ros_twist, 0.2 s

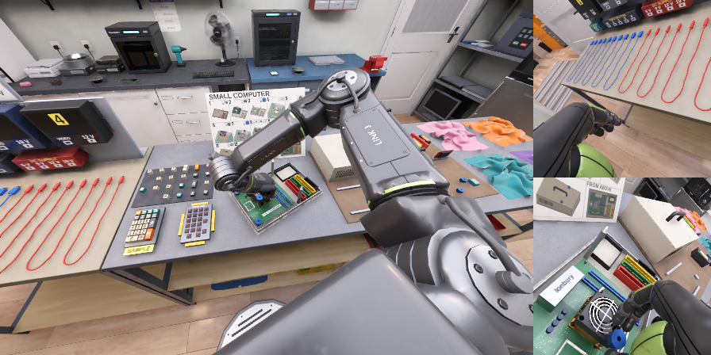R 416 -183 81, -1 0 -100, 19 -98 0, 27, tips 15 26 125, 24 68 125, 6 68 126, -10 40 66, -21 39 60. L 349 470 219, 0 0 -100, -82 -57 1, 96, tips 15 12 123, 21 -106 124, 4 -106 125, -13 -107 122, -28 -104 102. Base. Head -28 48. Camera 92 -35 573, 59 -32 -74, -47 -88 0

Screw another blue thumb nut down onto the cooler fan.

right_twist: {linear: {x: -0.003, y: -0.002, z: 0.001}, angular: {x: -0.01, y: 0.00, z: -0.04}}
right_gripper: {position: 0.016}
right_thumb: {thumb_x: 0.000, thumb_y: 0.015, thumb_z: 0.000}
right_index: {index_x: 0.000, index_y: -0.012, index_z: 0.000}
right_middle: {middle_x: 0.000, middle_y: -0.015, middle_z: 0.000}
right_ring: {ring_x: 0.000, ring_y: 0.000, ring_z: 0.000}
right_little: {little_x: 0.000, little_y: 0.000, little_z: 0.000}
left_twist: {linear: {x: 0.000, y: 0.000, z: 0.000}, angular: {x: 0.00, y: 0.00, z: 0.00}}
left_gripper: {position: 0.096}
left_thumb: {thumb_x: 0.000, thumb_y: 0.000, thumb_z: 0.000}
left_index: {index_x: 0.000, index_y: 0.000, index_z: 0.000}
left_middle: {middle_x: 0.000, middle_y: 0.000, middle_z: 0.000}
left_ring: {ring_x: 0.000, ring_y: 0.000, ring_z: 0.000}
left_little: {little_x: 0.000, little_y: 0.000, little_z: 0.000}
cmd_vel: {linear: {x: 0.000, y: 0.000}, angular: {z: 0.00}}
head: {pan: 0.00, tilt: 0.00}
